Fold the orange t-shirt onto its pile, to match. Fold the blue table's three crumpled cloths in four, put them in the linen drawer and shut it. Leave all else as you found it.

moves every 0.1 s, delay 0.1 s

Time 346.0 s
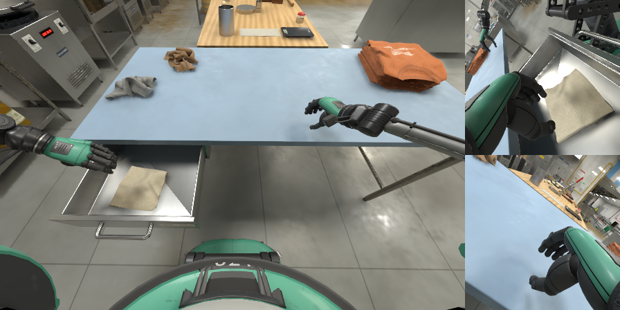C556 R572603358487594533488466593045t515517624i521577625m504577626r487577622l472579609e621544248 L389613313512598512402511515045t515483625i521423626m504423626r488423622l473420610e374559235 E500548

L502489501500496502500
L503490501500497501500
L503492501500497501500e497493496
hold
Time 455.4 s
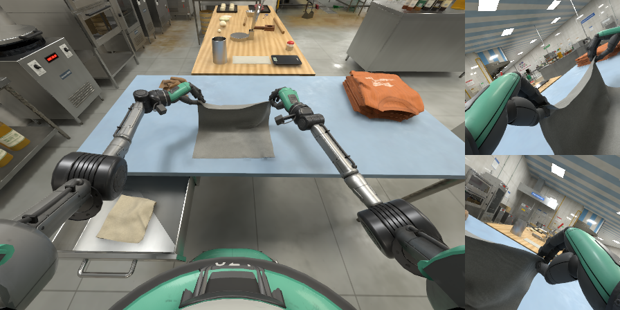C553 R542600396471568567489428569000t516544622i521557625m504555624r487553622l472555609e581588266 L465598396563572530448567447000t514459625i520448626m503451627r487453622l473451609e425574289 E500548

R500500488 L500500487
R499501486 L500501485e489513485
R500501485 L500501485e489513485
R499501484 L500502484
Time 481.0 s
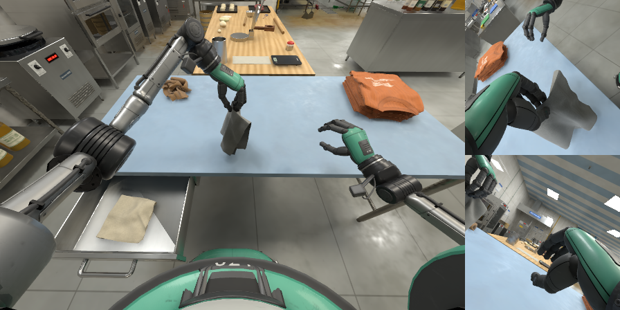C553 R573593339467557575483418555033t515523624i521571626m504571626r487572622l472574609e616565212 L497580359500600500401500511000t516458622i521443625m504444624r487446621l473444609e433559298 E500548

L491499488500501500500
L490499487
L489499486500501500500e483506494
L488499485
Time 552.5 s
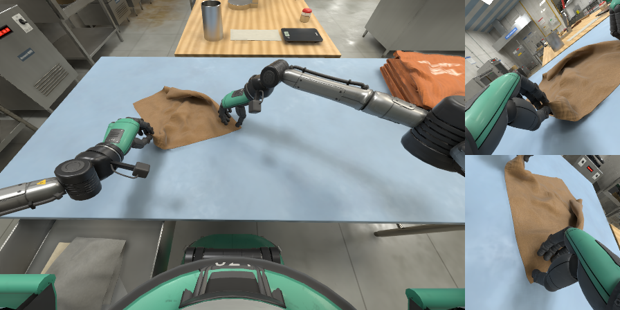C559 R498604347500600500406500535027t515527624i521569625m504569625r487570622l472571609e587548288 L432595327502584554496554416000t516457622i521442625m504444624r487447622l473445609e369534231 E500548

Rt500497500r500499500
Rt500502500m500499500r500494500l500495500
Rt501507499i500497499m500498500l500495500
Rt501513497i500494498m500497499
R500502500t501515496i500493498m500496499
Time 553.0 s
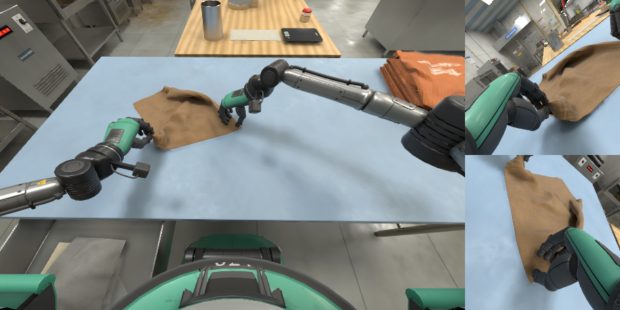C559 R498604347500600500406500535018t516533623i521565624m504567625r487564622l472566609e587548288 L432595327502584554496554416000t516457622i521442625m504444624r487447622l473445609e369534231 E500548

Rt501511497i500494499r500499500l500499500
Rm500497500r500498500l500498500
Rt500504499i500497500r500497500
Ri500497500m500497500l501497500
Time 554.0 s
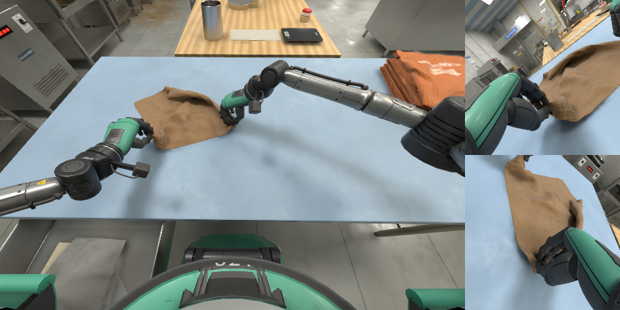C559 R498604347500600500406500535000t517545621i521559624m504560624r487559622l472561609e587549288 L432595327502584554496554416000t516457622i521442625m504444624r487447622l473445609e369534231 E500548

Rt500506498i499494498m500497499r500498500l500498500
hold
hold
Ri500493498l500499500
Rt500507497
hold
Rm501497499r500499500
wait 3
R501500500
R501498499501501501500
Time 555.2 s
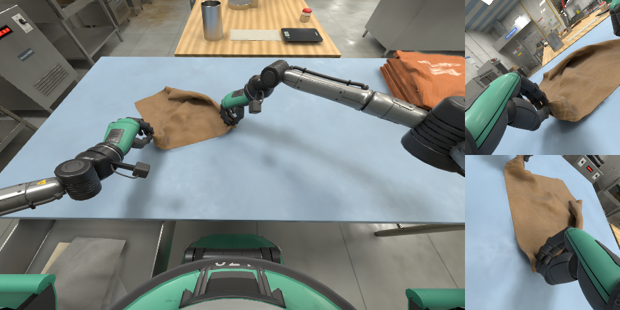C559 R498604347500600500406499535000t517545621i521558625m504559624r487555622l472557609e587548288 L432595327502584554496554416000t516457622i521442625m504444624r487447622l473445609e369534231 E500548

R501495499501501503500
R501492499502502504500
R502491499502502504500
R502490499502502504500
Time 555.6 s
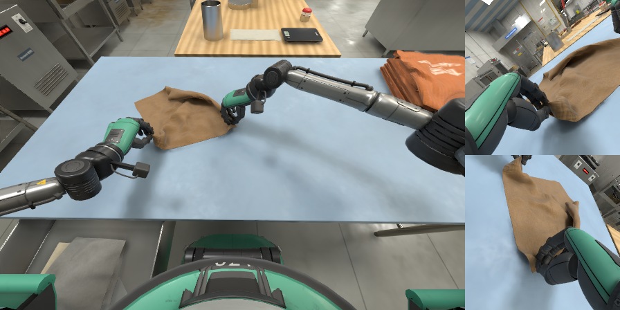C559 R499602346496600503407495537000t517545621i521559625m504559624r487555622l472557609e590548286 L432595327502584554496554416000t516457622i521442625m504444624r487447622l473445609e369534231 E500548

R502490499502502505500
R503490499502503505500
R503490498502503505500
R502490498502503505500
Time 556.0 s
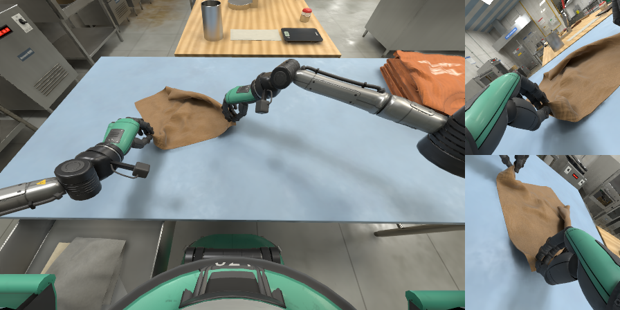C559 R499598346489599506409488540000t517545621i521559625m504559624r487555622l472557609e594548284 L432595327502584554496554416000t516457622i521442625m504444624r487447622l473445609e369534231 E500548

R501491498501502505500
R502492499501502504500
R501494499501501503500
R501495499501501502500
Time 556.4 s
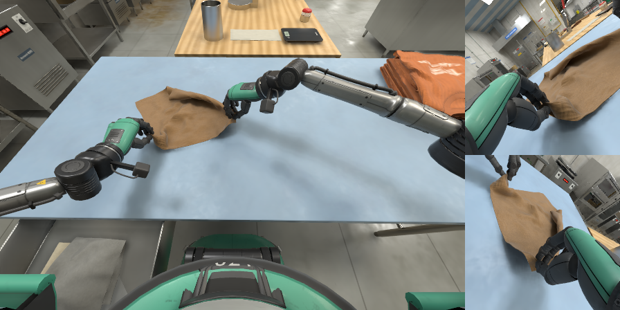C559 R500594345483598508412481543000t517545621i521559625m504559624r487555622l472557609e597549282 L432595327502584554496554416000t516457622i521442625m504444624r487447622l473445609e369534231 E500548

hold
hold
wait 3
R501498500500501501500 L501497500
R502496500 L502495502
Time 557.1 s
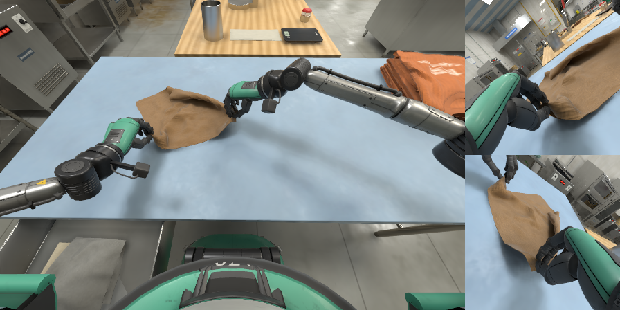C559 R500593345482598509412479543000t517545621i521559625m504559624r487555622l472557609e598548281 L432595327502584554496554416000t516457622i521443625m504444624r487447622l473445609e369534231 E500548

R504494500501501501500 L503494503501500500500
R504493500501501502500e506495497 L503493503
R505492500501502502500 L503492503501501499500
R505491500500502502500 L503491504
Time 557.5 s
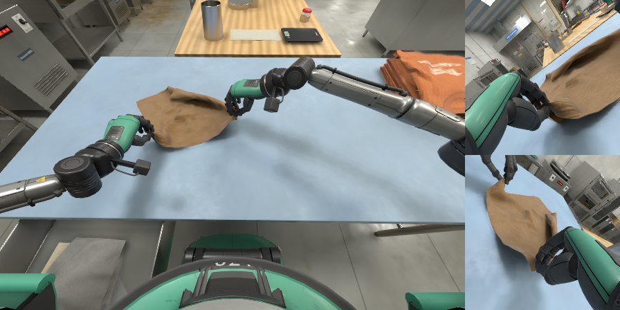C559 R501590345479597511414477545000t517545621i521559625m504559624r487555622l472557609e600547280 L433592329503584555496555416000t516457622i521442625m504444624r487447622l473445609e369534231 E500548

R505490499500501503500 L504490505
R506490499501502503500 L505489505501501500500
R507489500501502503500 L505488505
R507488500500502503500 L505487505
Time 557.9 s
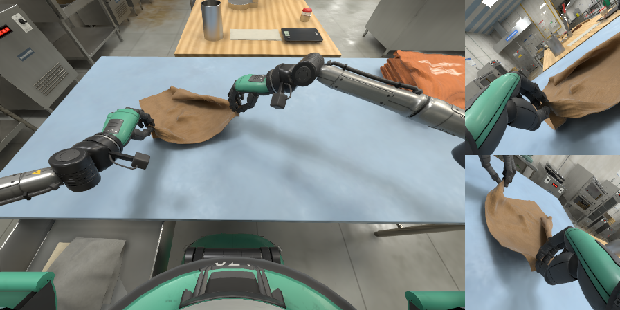C559 R503586345476596512416473547000t517545621i521559625m504559624r487555622l472557609e603546277 L435588331504583555495556417000t516457622i521442625m504444624r487447622l473445609e369533232 E500548

R507487500500502504500 L506486505501501499500
R507486499501503504500 L506486505
R508486499501503504500 L506485506501501499500
R509485499501503504500 L507484506501501499500
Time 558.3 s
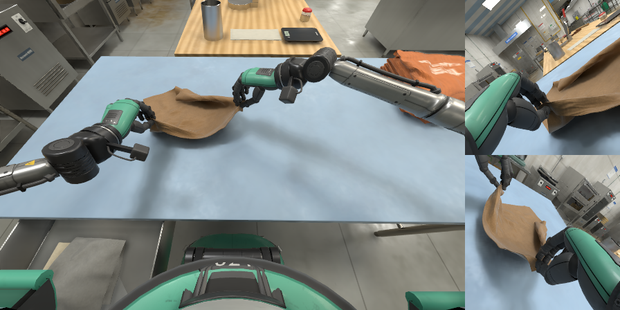C559 R506580345471595514419468550000t517545621i521559625m504559624r487555622l472557609e606545274 L437582333505583556495556418000t516457622i521442625m504444624r487447622l473445609e369533234 E500548

R510485500500503504500 L508484506
R509484500501502504500 L508484506501501500500
R509484500501502504500 L508483506502501500500
R510483499501503504500 L507482506502501499500
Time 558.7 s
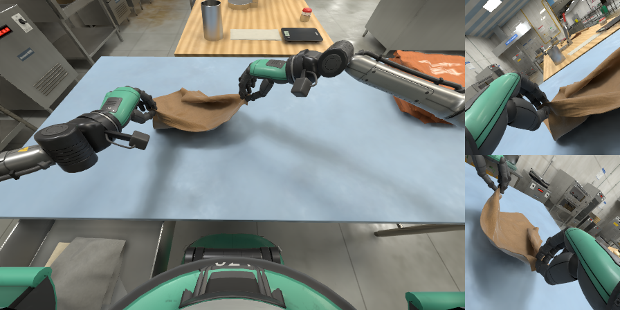C559 R510574345466593516423463552000t517545621i521559625m504559624r487555622l472557609e609543271 L440576336507582557494558418000t516457622i521442625m504444624r487447622l473445609e369532237 E500548

R510483499501503505500 L508481505
R511482499501503505500 L508482505501501499500
R511482499501503504500 L509482505
R511482499501503504500 L509481506501501499500
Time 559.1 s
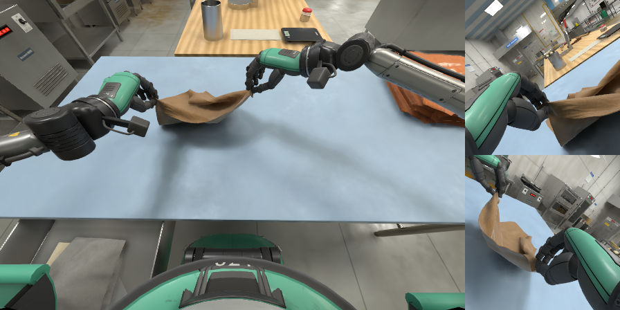C559 R514567345461590519428457555000t517545621i521559625m504559624r487555622l472557609e613542266 L444568338509581559494559420000t516457622i521442625m504444624r487447622l473445609e370531240 E500548

R511482499501503505500e508492489 L509481505502502499500
R511482499501503504500 L509481505502502499500
R511481499502504504500 L509480504502502499500
R511482499502504504500 L509481504501502499500
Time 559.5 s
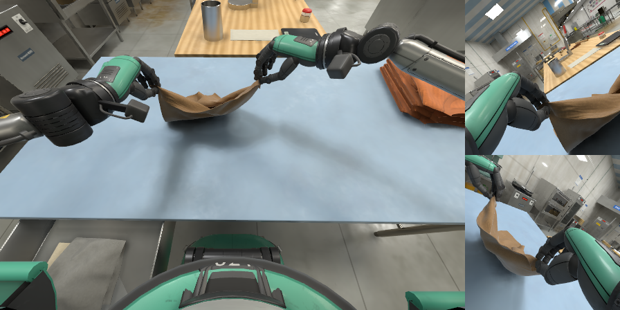C559 R519559345457587523434452557000t517545621i521559625m504559624r487555622l472557609e616539262 L448560341512579560493561421000t516457622i521442625m504444624r487447622l473445609e370530244 E500548

R511482499502503504500 L510481504501502499500
R511482499502503504500 L510481504501502499500
R511483499502503504500 L510482504502502499500
R511482499502503504500 L510482504502502498500
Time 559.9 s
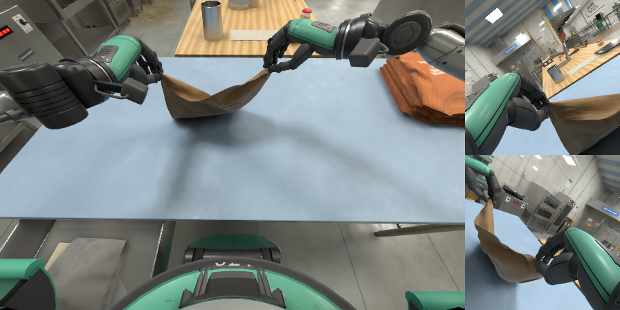C559 R523551345453584528440446559000t517545621i521559625m504559624r487555622l472557609e619537257 L452552342514578561492562422000t516457622i521442625m504444624r487447622l473445609e371528247 E500548

R511482499502503504500 L509481504501502498500
R511483499502503503500 L509482503501502499500e504491509
R510484499502502503500 L510483503501502499500
R510484499502502503500 L509484503501502499500
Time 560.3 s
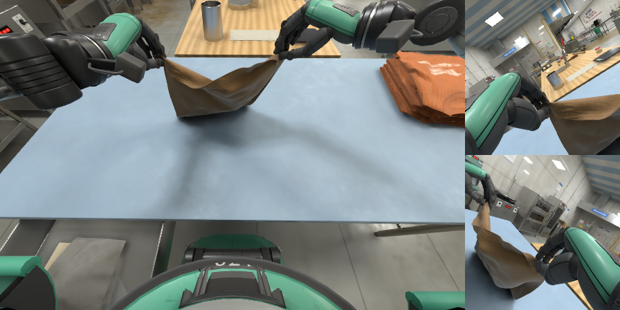C559 R528544345450580533445441560000t517545621i521559625m504559624r487555622l472557609e621535253 L457544344518577562491564424000t516457622i521442625m504444624r487447622l473445609e373525251 E500548

R510485499502503503500 L509485502501502499500
R509485499501503503500 L508484502
R509486499501502503500 L508485502501501499500
R508487499502502503500 L508486502501501499500
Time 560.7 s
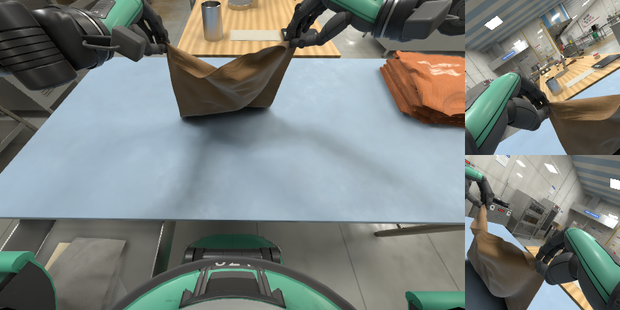C559 R532538344448577537450438560000t517545621i521559625m504559624r487555622l472557609e622534249 L460538345520576562490565424000t516457622i521442625m504444624r487447622l473445609e374523254 E500548

R508488499502502503500 L507487502501501499500
R507489499501502502500 L506488501501501499500
R506490499501501502500 L505490501501501499500
R505491499501501502500 L505491501501501500500
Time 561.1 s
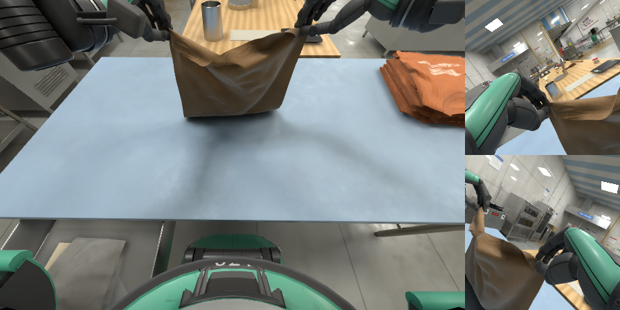C559 R535533344446574540454435560000t517545621i521559625m504559624r487555622l472557609e623533247 L463533346522575563490566425000t516457622i521442625m504444624r487447622l473445609e375522256 E500548

R505493500 L505492501501501500500
R504494500500501501500 L504494501
R502496500 L502496500
hold
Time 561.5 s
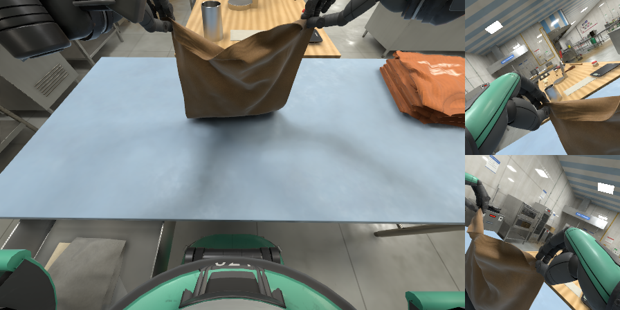C559 R537530344445573541457433561000t517545621i521559625m504559624r487555622l472557609e623532245 L465530346523574563489567426000t516457622i521442625m504444624r487447622l473445609e376521258 E500548

R500499499
L500500500
hold
L500499500
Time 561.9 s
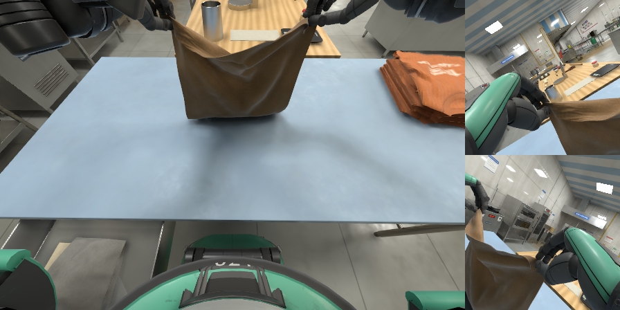C559 R537530344445573541457433560000t517545621i521559625m504559624r487555622l472557609e623532245 L465530346523574563489567426000t516457622i521442625m504444624r487447622l473445609e376521258 E500548

R500495499501500500500e500498499 L500494499e500502500
R500486498e499494499 L500485498501501500500e501503500
R500477498e497490500 L500478498e502500501
R500472498e496488502 L500473498e503496501
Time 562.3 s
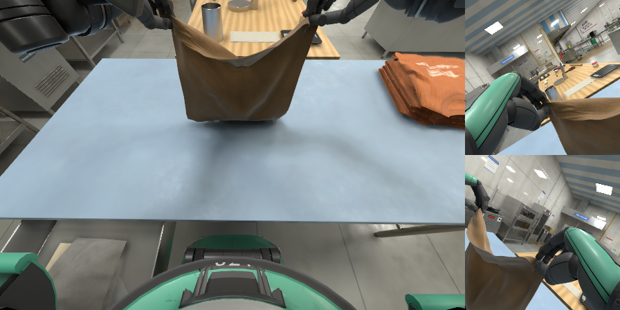C558 R537529345445572542456433560000t517545621i521559625m504559624r487555622l472557609e623533246 L466529347524573564488567427000t516457622i521442625m504444624r487447622l473445609e376525259 E500548

R500472499e495490503 L500472499e504495502
R500476500e495490503 L500476500e504493501
R500480502e495490502 L500479501e504493501
R500483501e495491501 L500482501e505494501
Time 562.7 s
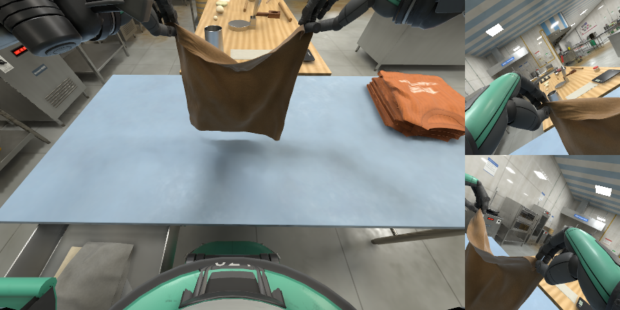C555 R537529349445573542457433560000t517545621i521559625m504559624r487555622l472557609e621540253 L466529352524574563488567427000t516457622i521442625m504444624r487447622l473445609e378533265 E500548

R500481501e494492502 L500481501e506496501
R500484501e493494502 L500484501e506499500
R499491501e493499501 L500491501e507505500
R500499501e495505501 L500498501500499500500e506510501
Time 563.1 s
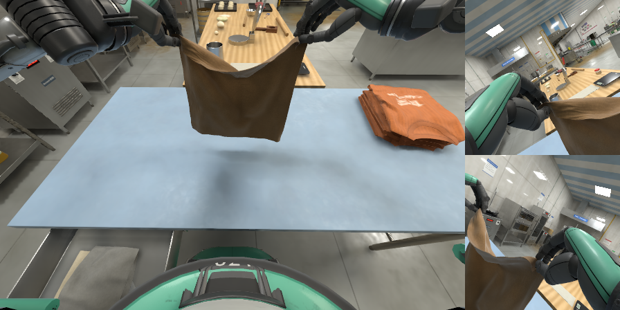C553 R537532354445572542456433560000t517545621i521559625m504559624r487555622l472557609e618548257 L466532356524574563488567427000t516457622i521442625m504444624r487447622l473445609e380543269 E500548

Le503508502
L500501501
hold
hold
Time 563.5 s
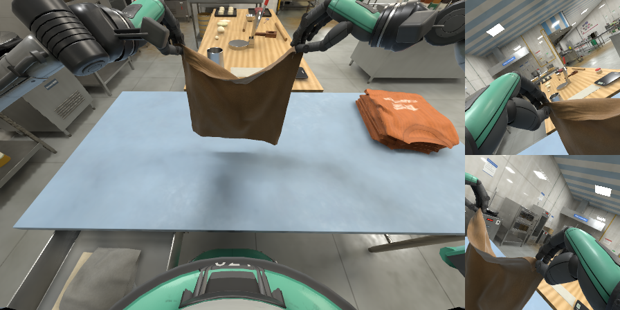C553 R537534354445573541457433560000t517545621i521559625m504559624r487555622l472557609e617551257 L466534356523574563489567426000t516457622i521442625m504444624r487447622l473445609e381546269 E500548

hold
hold
hold
hold
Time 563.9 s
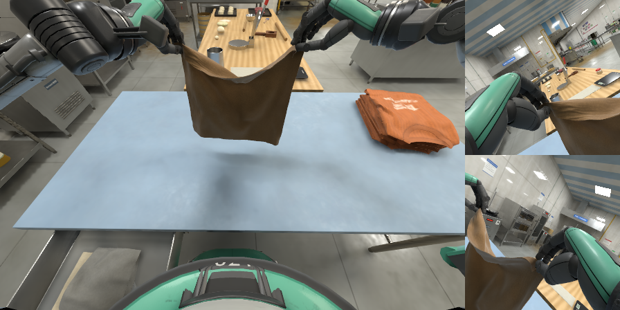C553 R537533354445573542457433560000t517545621i521559625m504559624r487555622l472557609e618551258 L466533356523574563489567426000t516457622i521442625m504444624r487447622l473445609e381546269 E500548

hold
hold
hold
hold
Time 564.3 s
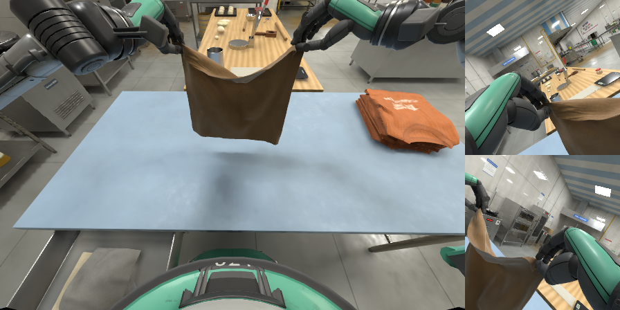C553 R537533354445573542457433560000t517545621i521559625m504559624r487555622l472557609e618551258 L466533356523574563489567426000t516457622i521442625m504444624r487447622l473445609e381546269 E500548

hold
hold
hold
hold
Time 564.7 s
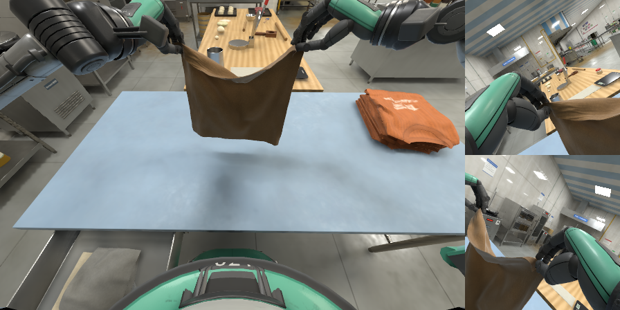C553 R537533354445573542457433560000t517545621i521559625m504559624r487555622l472557609e618551258 L466533356523574563489567426000t516457622i521442625m504444624r487447622l473445609e381546269 E500548

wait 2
R500500499 L500500499
R500501499 L500501498
R501502498 L499502497
R501502497 L499503497
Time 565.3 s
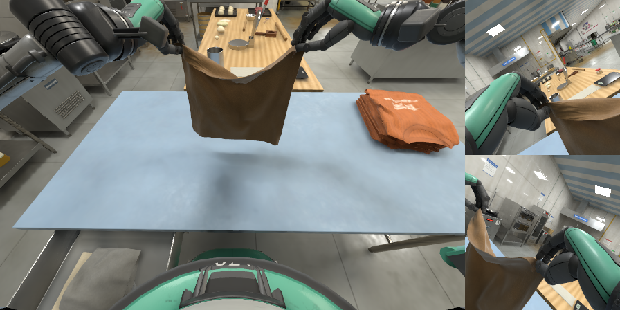C553 R537534354445573542457433560000t517545621i521559625m504559624r487555622l472557609e618551257 L466534356523574563489567426000t516457622i521442625m504444624r487447622l473445609e381546269 E500548

R501503496499500500500 L499504496
R501504496 L499504495
R501505495 L498504494
R502505495 L498505494
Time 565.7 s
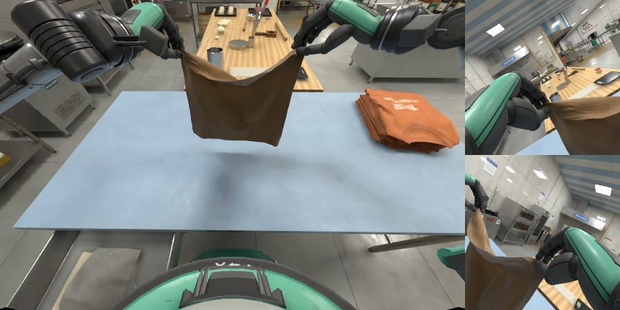C553 R538536353445573541457433561000t517545621i521559625m504559624r487555622l472557609e619550255 L465536354523574563489567426000t516457622i521442625m504444624r487447622l473445609e380546267 E500548

R502505495 L498506494
R502505495 L498507494
R502506495 L497507494
R502506495 L498507494
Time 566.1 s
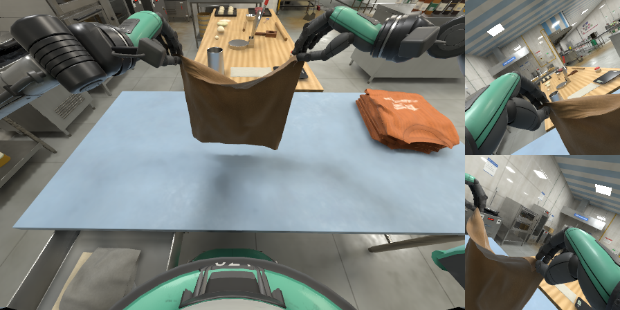C553 R538538350445573541457433561000t517545621i521559625m504559624r487555622l472557609e620549251 L464539352523574563489567426000t516457622i521442625m504444624r487447622l473445609e378546263 E500548

R501505495 L498506494
R501505495 L498506494
R502505495 L498505494
R502505495 L498505495
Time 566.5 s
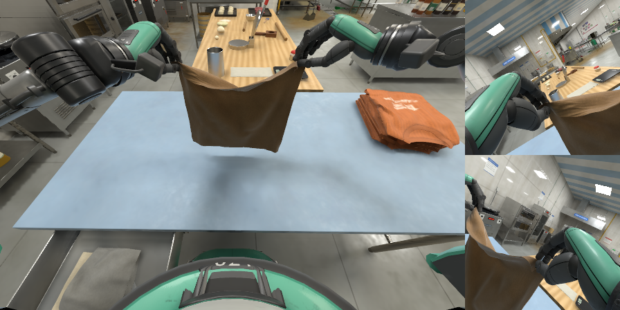C553 R539540349445573541457433560000t517545621i521559625m504559624r487555622l472557609e621548249 L463541350523574564489567427000t516457622i521442625m504444624r487447622l473445609e377546261 E500548

R501504496 L499504496
R501503497 L499504496
R501502498 L499503497500501499500
R501501499
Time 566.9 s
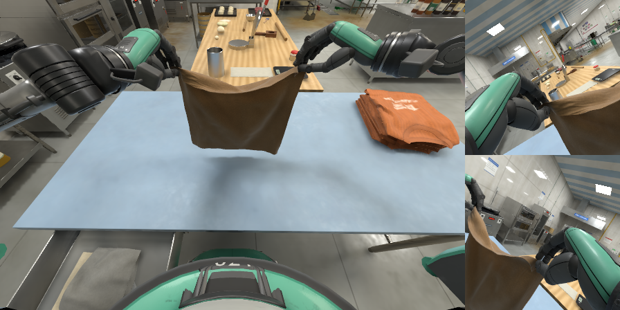C553 R540542347445573541457433561000t517545621i521559625m504559624r487555622l472557609e622547246 L462543348523574564489567427000t516457622i521442625m504444624r487447622l473445609e375546258 E500548

R500500499
hold
L500500500
hold
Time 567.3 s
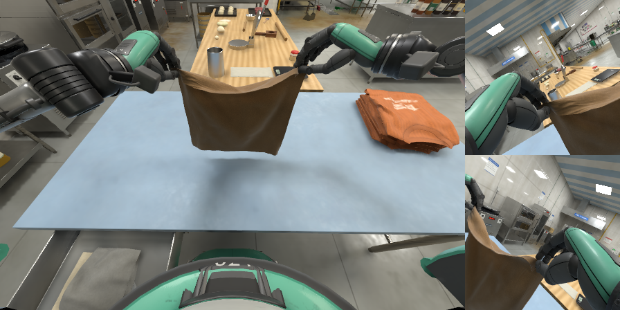C553 R540542347445573541457433561000t517545621i521559625m504559624r487555622l472557609e622546246 L462543348524573563489567427000t516457622i521442625m504444624r487447622l473445609e375545258 E500548

hold
hold
hold
hold
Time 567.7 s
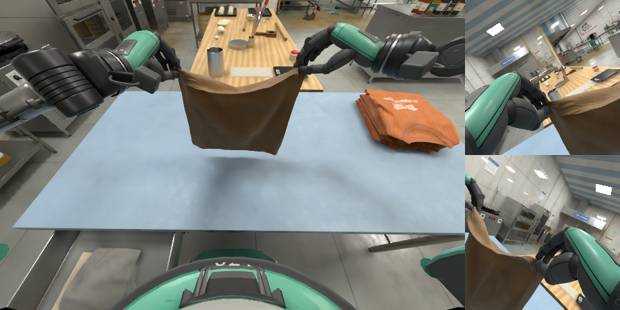C553 R540543347445573541457433561000t517545621i521559625m504559624r487555622l472557609e622546246 L462543348524573563489567427000t516457622i521442625m504444624r487447622l473445609e375545258 E500548

hold
hold
R500500500500501500500
hold
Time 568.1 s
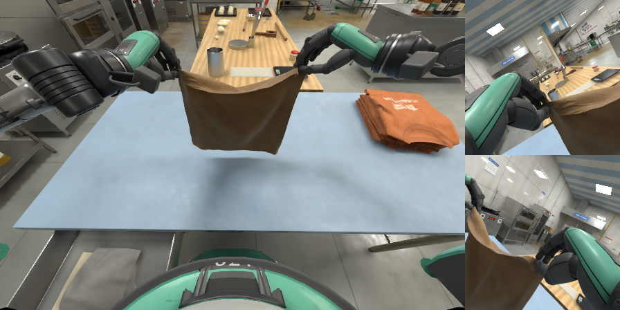C553 R540543347445573541457433561000t517545621i521559625m504559624r487555622l472557609e622546246 L462544348524573563489567427000t516457622i521442625m504444624r487447622l473445609e375545258 E500548

hold
hold
hold
hold
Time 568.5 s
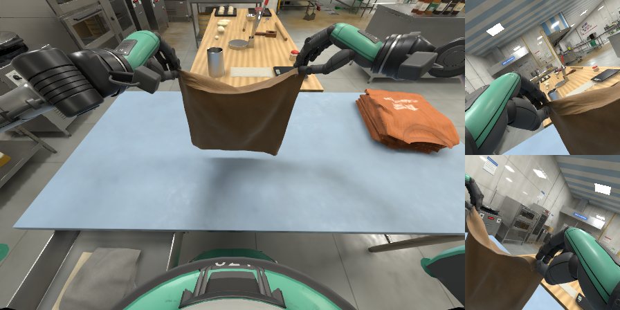C553 R540543347445573541457433561000t517545621i521559625m504559624r487555622l472557609e623546246 L462543348524573563489567427000t516457622i521442625m504444624r487447622l473445609e375545258 E500548

hold
R500502500 L499502499
R501504500 L499505500
R501506500 L499506500
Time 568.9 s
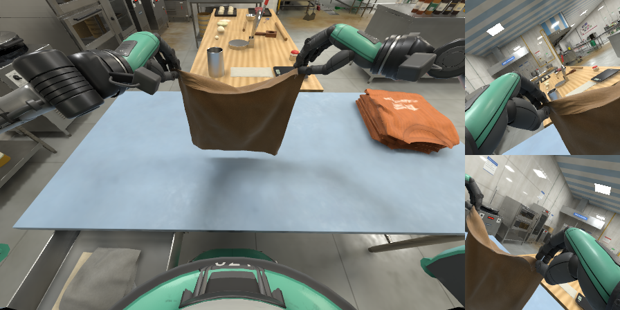C553 R540543347445573541457433561000t517545621i521559625m504559624r487555622l472557609e623546246 L462545348524573563489567427000t516457622i521442625m504444624r487447622l473445609e375546257 E500548

R501507500 L499506500
R501507500 L499506500
R501507500 L499507501
R501507501 L499508501
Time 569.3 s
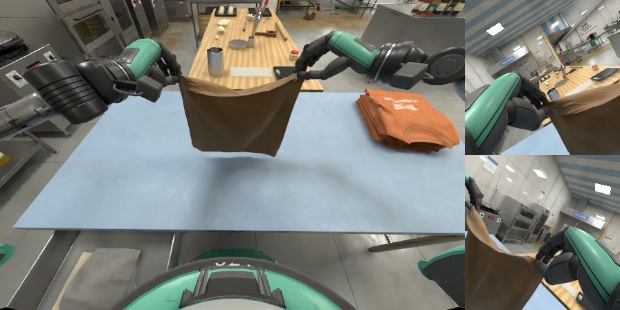C553 R540547347445573541457433561000t517545621i521559625m504559624r487555622l472557609e623546245 L462547348524573563489567427000t516457622i521442625m504444624r487447622l473445609e375546256 E500548

R501507501 L499507501
R501508501 L500507501
R501508501 L500507501
R500507501 L500508501
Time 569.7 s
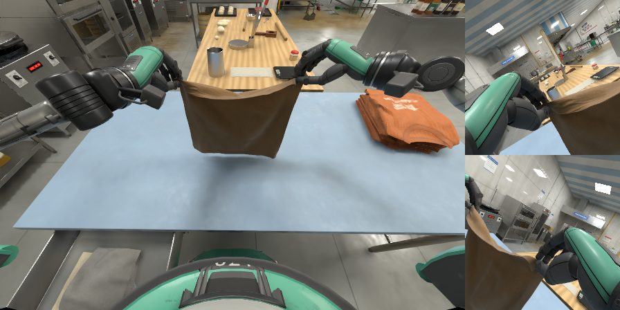C553 R541550347445573541457433561000t517545621i521559625m504559624r487555622l472557609e623548244 L462551348524573563489567427000t516457622i521442625m504444624r487447622l473445609e375547256 E500548

R500507502 L500508502
R500508503 L500507503
R500508503 L500507503
R500507504 L500507504
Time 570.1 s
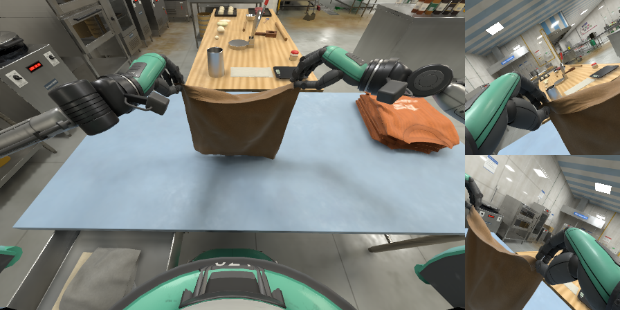C553 R541553348445573541457433561000t517545621i521559625m504559624r487555622l472557609e622550245 L462554349524573563489567427000t516457622i521442625m504444624r487447622l473445609e375548256 E500548

R500507506 L500507506
R500507507 L500507507
R500507507 L501507507
R501507507 L500507507
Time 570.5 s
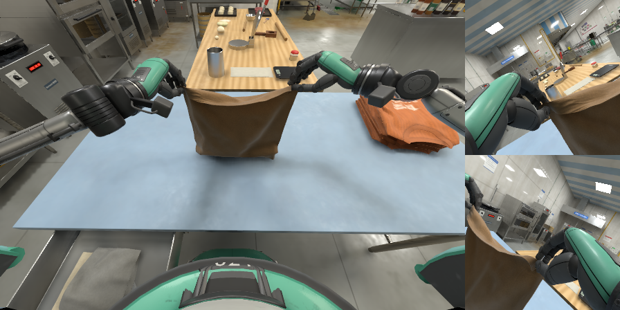C553 R541556351445573541457433561000t517545621i521559625m504559624r487555622l472557609e621552246 L462557352524573563489567427000t516457622i521442625m504444624r487447622l473445609e376550257 E500548

R501508507 L500508507
R500509507 L501508507
R500509508 L500509508
R500509508 L500510508
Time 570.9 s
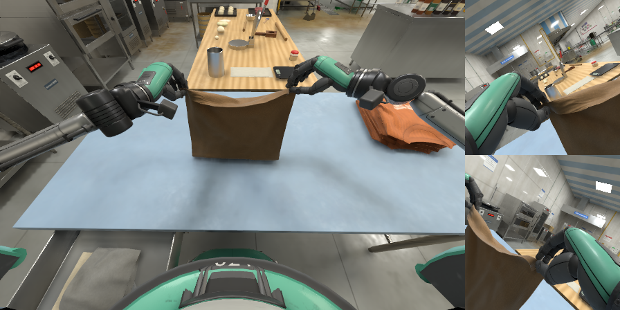C553 R541560354445573541457433561000t517545621i521559625m504559624r487555622l472557609e619556248 L462560355524573563489567427000t516457622i521442625m504444624r487447622l473445609e377552258 E500548

R501509509 L500510509
R501510509 L501510509
R501510510 L500510510
R500511510 L501510510
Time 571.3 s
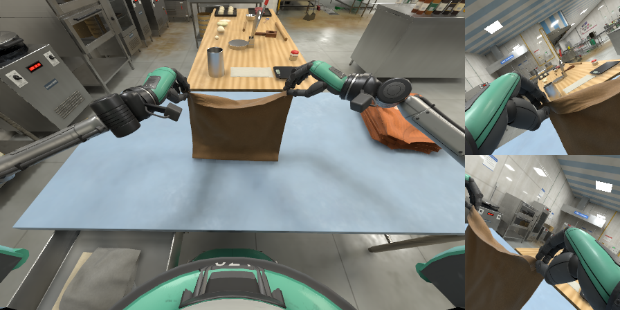C553 R541564358445573541457433561000t517545621i521559625m504559624r487555622l472557609e616561252 L462566360524574563489567427000t516457622i521442625m504444624r487447622l473445609e379556260 E500548

R500510510 L500510510e504503505
R500511511 L500510510
R500511511 L500510511
R500511511 L501511511
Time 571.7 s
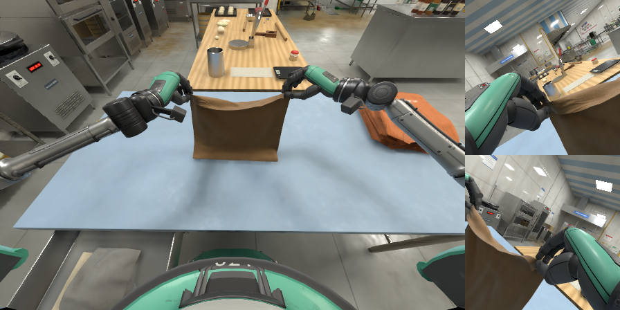C553 R541569363445573541457433561000t517545621i521559625m504559624r487555622l472557609e613564254 L462570364524574563489567427000t516457622i521442625m504444624r487447622l473445609e380557262 E500548

R501510511 L501511511
R501511511 L501511511
R500511511e492506508 L500511511
R500511511e492505508 L500510511
